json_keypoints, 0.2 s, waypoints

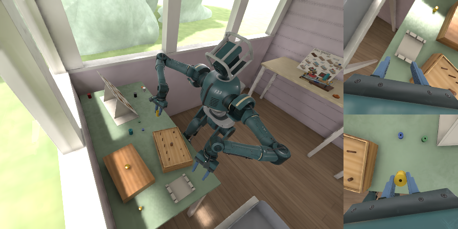R 427 -177 122, 19 5 -98, 28 -96 0, 29. L 468 370 159, 37 11 -92, 30 -95 1, 56. Base. Camera 833 576 949, -41 -58 -70, -85 52 8
{"right": {"points": [404.2, -183.9, 239.2, 420.5, -154.0, 121.6, 433.9, -200.9, 121.6]}, "left": {"points": [423.7, 356.9, 269.3, 479.8, 333.7, 159.1, 456.8, 406.0, 158.3]}, "base": [0.0, 0.0, 0.000]}

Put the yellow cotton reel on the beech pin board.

{"right": {"points": [418.2, -134.6, 244.1, 438.9, -117.8, 126.7, 444.5, -137.0, 126.6]}, "left": {"points": [424.2, 356.6, 269.5, 480.2, 333.3, 159.3, 457.3, 405.6, 158.5]}}
